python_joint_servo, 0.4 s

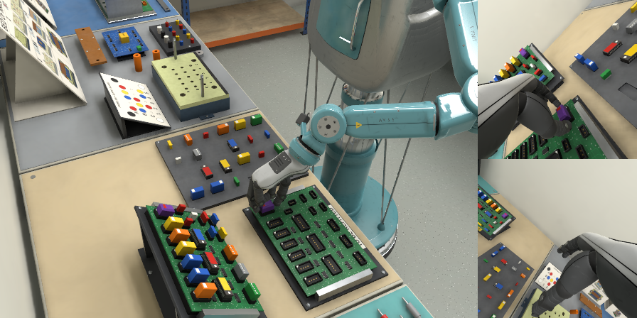R joints 123 2 -87 89 -101 92 -94, 467 69 393, 0 0 -100, 100 0 0, 96, tips 15 -12 123, 21 106 124, 4 106 125. L joints 37 60 -50 100 36 -49 43, 516 352 37, 4 0 -100, -100 1 -4, 19, tips 15 -23 124, 15 -71 125, 7 -44 65. Torso joints 331. Base. Camera 868 944 780, -32 -67 -67, -91 42 1
right.servo_j([2.139, 0.032, -1.523, 1.547, -1.757, 1.608, -1.634])
right.gripper.move(0.096)
right.move_thumb(0.015, -0.012, 0.123)
right.move_index(0.021, 0.106, 0.124)
right.move_middle(0.004, 0.106, 0.125)
left.servo_j([0.649, 1.053, -0.873, 1.750, 0.631, -0.860, 0.753])
left.gripper.move(0.019)
left.move_thumb(0.015, -0.023, 0.124)
left.move_index(0.015, -0.071, 0.125)
left.move_middle(0.007, -0.044, 0.065)
torso.move(0.331)
base.move(0.000, 0.000, 0.000)

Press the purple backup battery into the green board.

left.servo_j([0.719, 1.062, -0.872, 1.767, 0.747, -0.975, 0.700])
left.gripper.move(0.021)
left.move_thumb(0.015, -0.022, 0.124)
left.move_index(0.015, -0.072, 0.125)
left.move_middle(0.007, -0.044, 0.073)
